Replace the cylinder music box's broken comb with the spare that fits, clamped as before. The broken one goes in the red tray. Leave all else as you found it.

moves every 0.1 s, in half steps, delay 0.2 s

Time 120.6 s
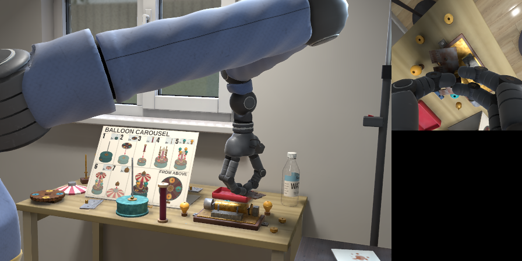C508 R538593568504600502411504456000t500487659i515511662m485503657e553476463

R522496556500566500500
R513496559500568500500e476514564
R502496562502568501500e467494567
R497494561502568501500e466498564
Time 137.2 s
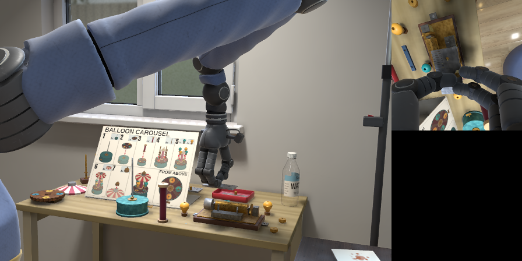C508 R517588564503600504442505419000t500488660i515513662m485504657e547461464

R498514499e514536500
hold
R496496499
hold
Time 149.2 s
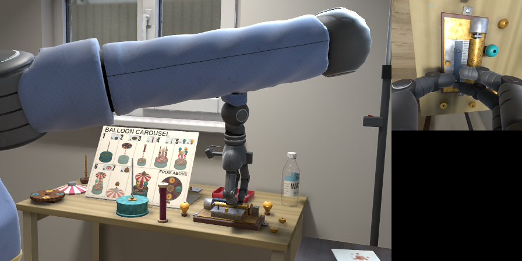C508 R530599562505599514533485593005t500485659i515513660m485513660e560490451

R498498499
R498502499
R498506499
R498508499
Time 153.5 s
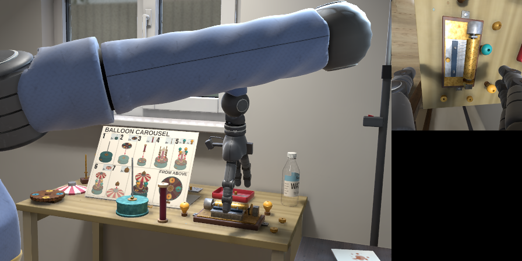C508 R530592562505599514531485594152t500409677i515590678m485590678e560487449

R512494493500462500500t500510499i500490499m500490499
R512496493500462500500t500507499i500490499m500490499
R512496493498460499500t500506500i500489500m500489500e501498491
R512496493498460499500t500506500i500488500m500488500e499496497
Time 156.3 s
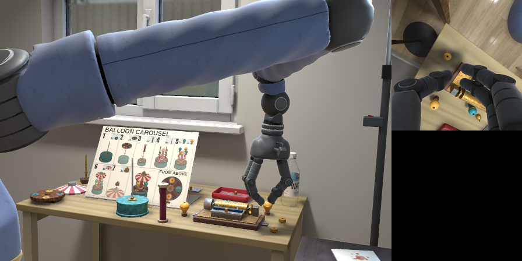C508 R550592551494600499402494481014t500481674i515517677m485517677e559479446

R510498492501460498500
R510500492502462497500
R508502491502462497500
R508502491501460498500
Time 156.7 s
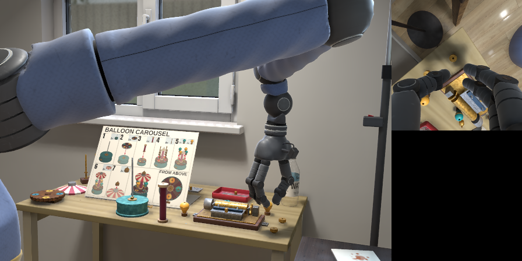C508 R553592549496600498413496451024t500476676i515522678m485522678e558477445

R509502494501460498500e498496503
R508506496502462497500e498494503
R503508495502462497500
R501510496501460498500
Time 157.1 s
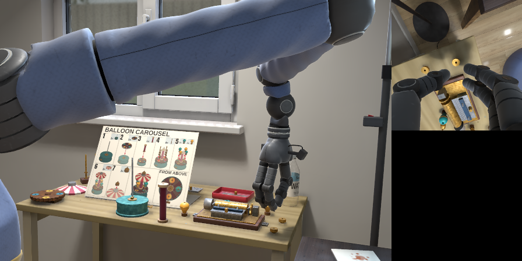C508 R556593548498600499431497427024t500476676i515522678m485522678e558476444

R498510499501460498500
R497510501501462498500
R497510501503464499500
R498504499503478499500e505516496
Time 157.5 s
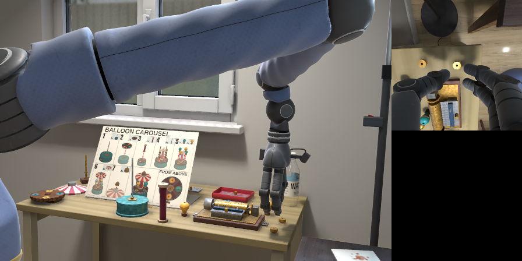C508 R556597547499600499460499408024t500476676i515522678m485522678e558476444

hold
hold
hold
hold
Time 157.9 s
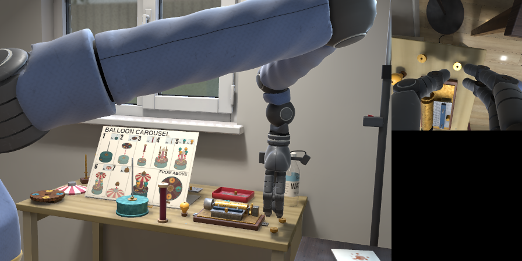C508 R557598547499600500473500404024t500476676i515522678m485522678e558477443

R498518499
R500538500
R500544500e509538508
R499534502e511548505
R498528499e508538506
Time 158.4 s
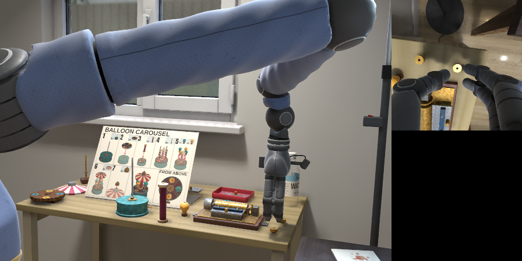C508 R557603547499600500473500404024t500476676i515522678m485522678e559479444

R498518499e505522503
R498510499
R498506499
R497502501
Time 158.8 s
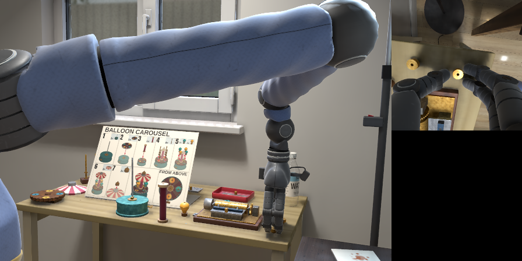C508 R557610547499600500473500404024t500476676i515522678m485522678e561486445

hold
hold
Rt500504500i500496500m500496500
R498498499
Rt500504500
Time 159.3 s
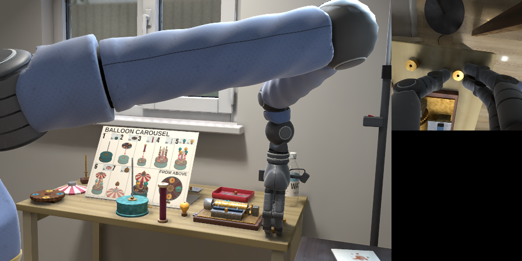C508 R557611547500600500473500404024t500476676i515522678m485522678e561487445

Rt500505500i500496500m500496500
R497498498i500496500m500496500
Rt500505500m500496500
Rt500499500i500496500m500496500
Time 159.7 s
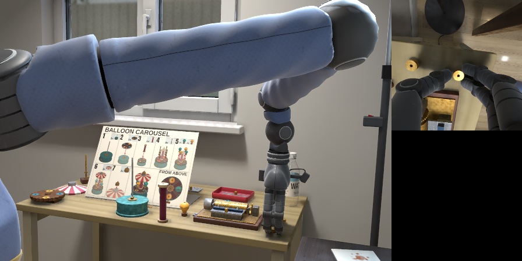C508 R557611548500600500473500404016t500480676i515519678m485519678e561487445

Rt500502499i500499500m500499500
Rt500506498i500497499m500497499
Rt500510497i500496498m500496498
Ri500495498m500495498
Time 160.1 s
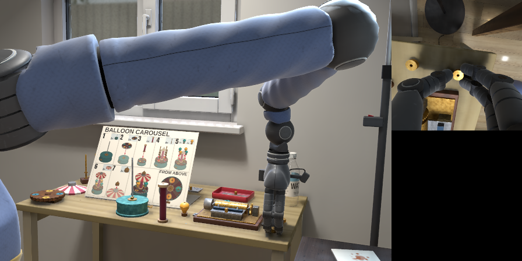C508 R557611547500600500473500404012t500481677i515516678m485516678e561487445

Rt500509497i500494498m500494498
R498494499i500493498
R498486499
R498474499
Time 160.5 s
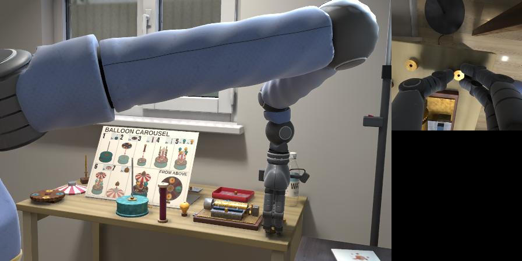C508 R557611547500600500473500404010t500484676i515516678m485516678e561487445

R496462499
R496468499
R498484499
R500494500
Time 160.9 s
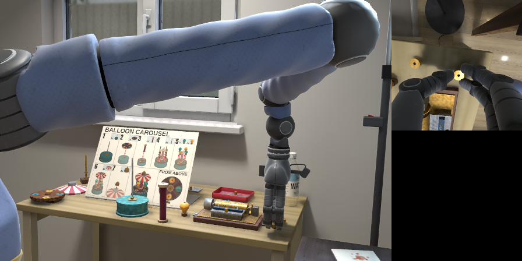C508 R557606547499600500473500404009t500484676i515516678m485515678e561485444

hold
hold
hold
hold
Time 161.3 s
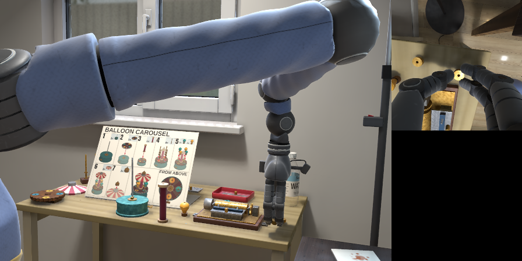C508 R557604547499600500473500404009t500484676i515516678m485515678e560484444

hold
R497494501
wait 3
R497476498500496500500
R497456498500490500500
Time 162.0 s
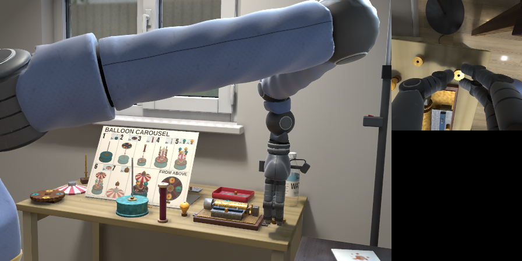C508 R557604548499600500473500404009t500484676i515516678m485515678e560484444

R496448499500476500500e493474500
R492452502498460499500
R479454510499446497500
R463460516501438498500
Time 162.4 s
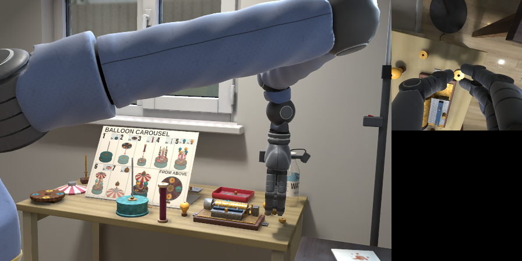C508 R556596548499600500486500401009t500484676i515516678m485515678e560480442

R452470521500436500500
R446478524500436500500e484472535
R442486526500436500500e484476538
R439490526500434500500e486484539
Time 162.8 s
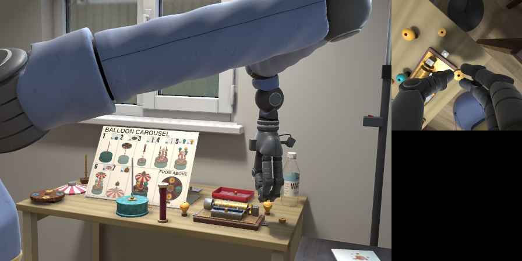C508 R548589552500600500533500406009t500484676i515516678m485515678e557475446

R442496526500436500500e486488539
R443496527501436498500e484486538
R442496526501436498500e484486538
R442496526500436500500e483488539
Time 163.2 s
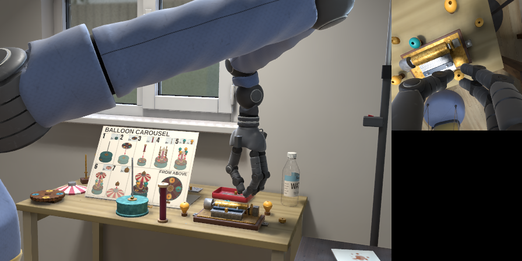C508 R536588558500600500574500433009t500484676i515516678m485515678e553469454

R446496524500438500500e483488537
R449496521502444501500e483488532
R457496517502454501500
R469496513500468500500
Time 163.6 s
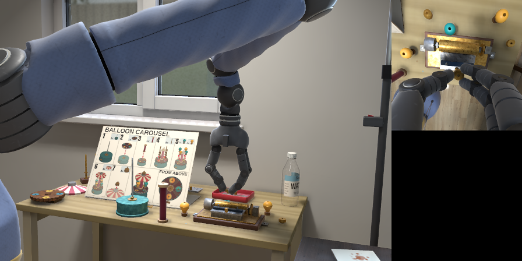C508 R524587564501600500597499476009t500484676i515516678m485515678e549465463

R484496506500484500500
hold
hold
hold
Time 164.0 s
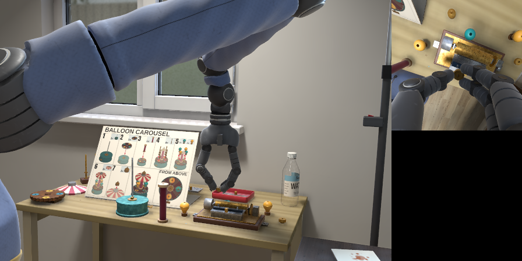C508 R518587566500600500600500496009t500484676i515516678m485515678e546462467

R496512499
R494528501
R494534501
R497530501e512534508
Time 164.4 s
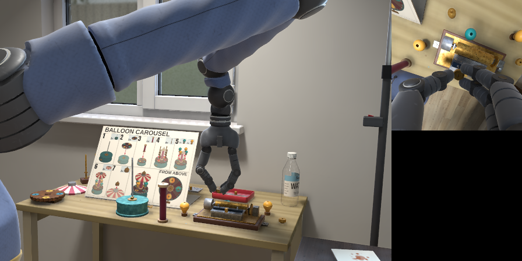C508 R518590566500600500600500496009t500484676i515516678m485515678e547463467

R498522499e515540503
R498518499e514538500
R498512499
R497506501
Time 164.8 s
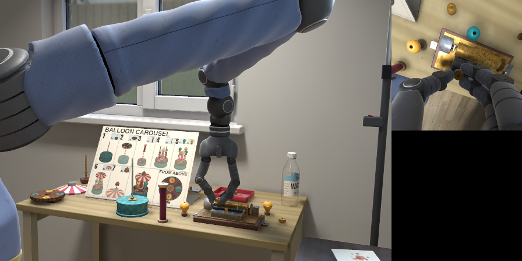C508 R518596566500600500600500496009t500484676i515516678m485515678e549469469

hold
hold
hold
R498498499500540500500
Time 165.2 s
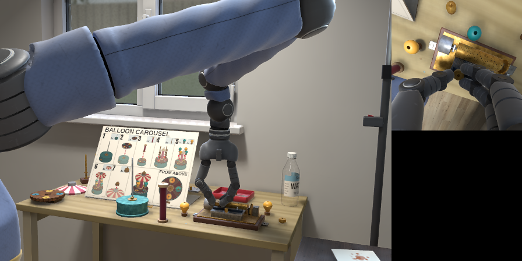C508 R518598566500600500600500496009t500484676i515516678m485515678e549472469

R500498500499582502500
R500498500499596502500e508524498
R500496500500594500500
R500496500500594500500
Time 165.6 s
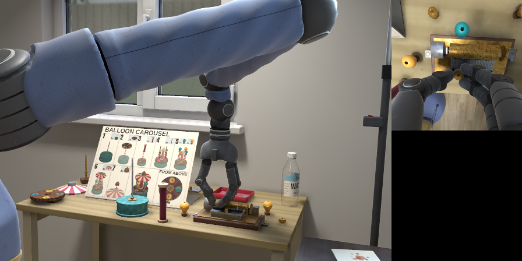C508 R518598567499600500590500457009t500483677i515515678m485515678e551475469

R501496498500594500500e506522502
R501496498500592500500
R500496500500592500500
R501496498500592500500e503518502
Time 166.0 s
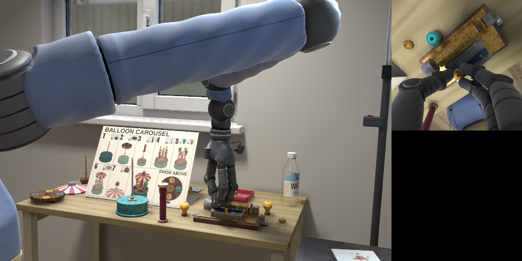C508 R519598567500600500548500412009t500483677i515515678m485515678e552479468

R499496497499594502500
R499496497499592502500
R499498497498594499500e504514501
R499498497498594499500
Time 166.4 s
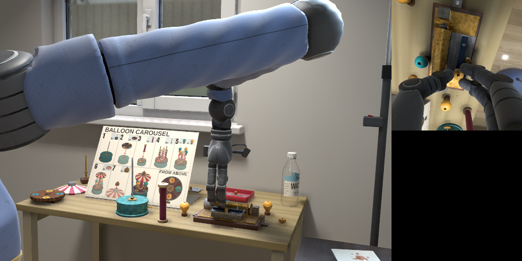C508 R519598567500600501470500405009t500483677i515515678m485515678e553482468

R499496497499592502500
R499498497499592502500e504520501
R498498496500594500500
R498496496500594500500e504516498
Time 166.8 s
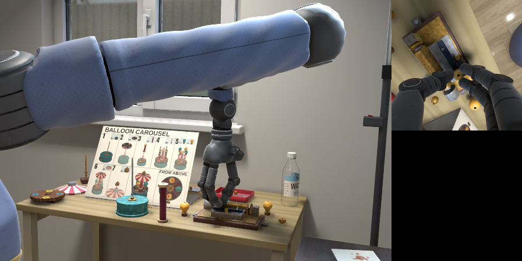C508 R520598567500600500415500448009t500483677i515515678m485515678e555486467

R498498496499592502500
R498498496499592502500
R497498498500592500500e503512499
R497496498500590500500
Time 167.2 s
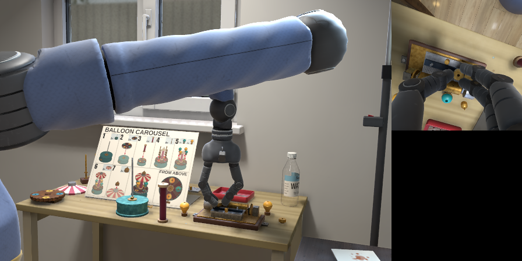C508 R520598566500600500401500517009t500483677i515515678m485515678e555489467

R495496497499586502500e497492505
R497498498499588502500e496486502
R496496499500590500500
R496498499500592500500e503514499
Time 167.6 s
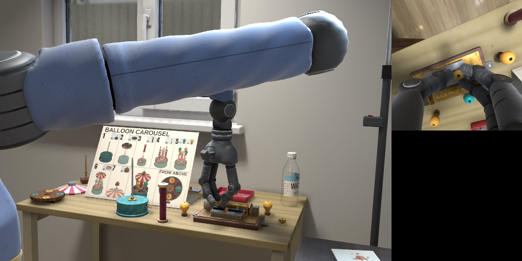C508 R519598566500600500435500576009t500483677i515515678m485515678e556489466

R496498499499592502500
R496498499499590502500e504512498
R496498499500588500500e498488499
R496498499500586500500e496486502
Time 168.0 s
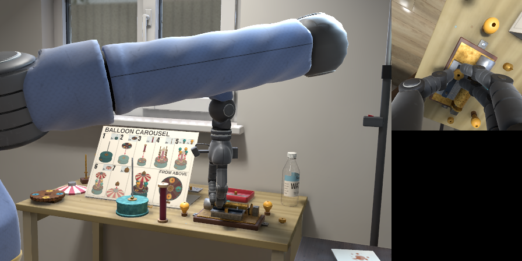C508 R519598565500600500500500600009t500483677i515515678m485515678e556490466

R497496501500588500500
R497498501500588500500e503518502
R497498501500558500500
hold
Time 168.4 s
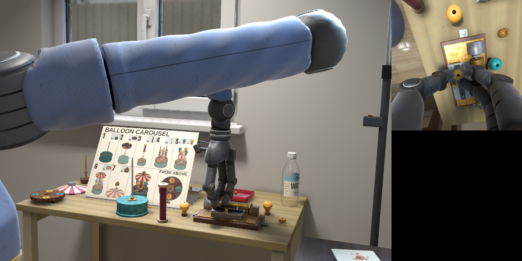C508 R518598566500600500556500583009t500483677i515515678m485515678e555489467

hold
hold
R498498499t500504498i500497499m500497499e498492499
Rt500501500i500499500m500499500e496486502
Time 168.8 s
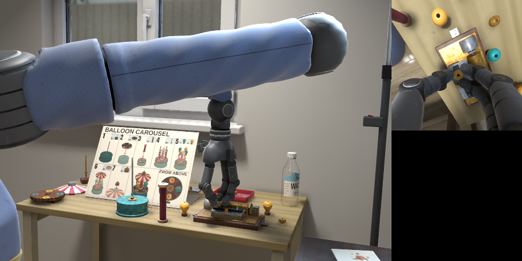C508 R518598566500600500575500566009t500483677i515515678m485515678e556490467

R498492499t500499500i500501500m500501500e495484504
R498490499500492500500t500498500i500503500m500503500e496480499
R498490499500458500500t500496500i500504500m500504500e496482499
R497492498500422500500t500496500i500504500m500505500e497488501
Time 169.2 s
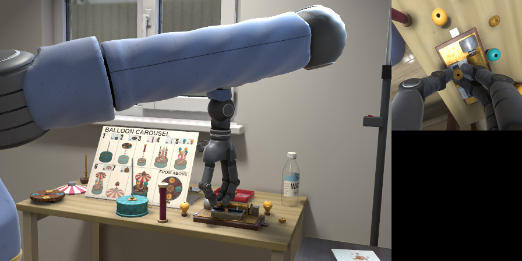C508 R518598566500600500574500567012t500482677i515516678m485515678e555487467

R498496499501408498500e497488501
R501496498501406498500i500502500
R501496498500406500500e496490502
R501498498500406500500m500501500
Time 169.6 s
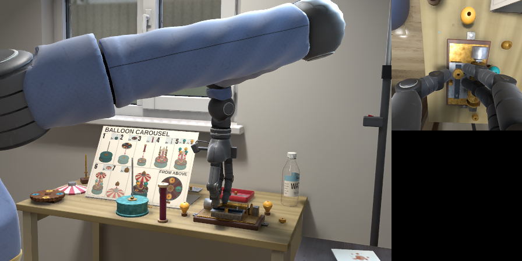C508 R519597566500600500525500597020t500478677i515520678m485520678e554483467

R500496500501406498500e494488506
R500496500501408498500
R497496501501406498500e494486506
R500498500501406498500
